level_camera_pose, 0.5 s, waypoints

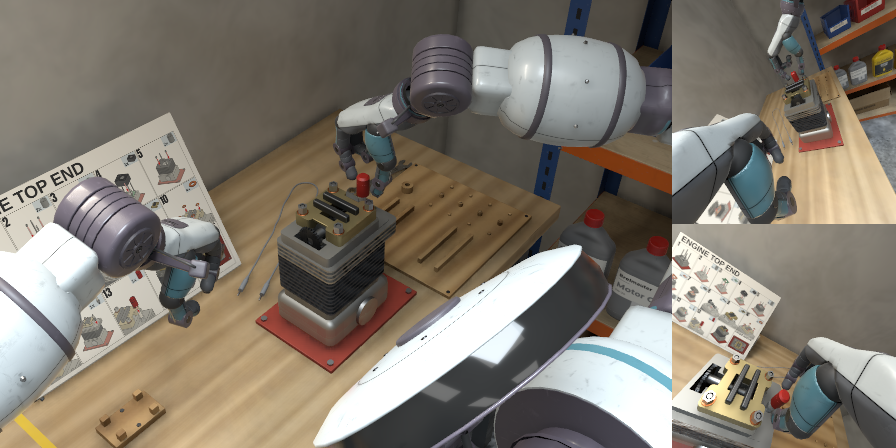R 35 723 969, -2 100 1, -67 -2 74, 19, tips 22 30 153, 22 86 154, 9 54 92. L -194 739 717, -1 100 0, -27 0 -96, 12, tips 24 -35 134, 26 -81 136, 9 -54 93. Base. Camera 1786, -1 65 76, 100 1 0
R509681492498600501433498574019t500500500i500500500m500500500 L451685429499600500473500404012t500500500i500500500m500500500 B500500500

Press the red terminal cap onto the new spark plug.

R511671494498600501433498574023t500498500i500503500m500500501 Lt500501500
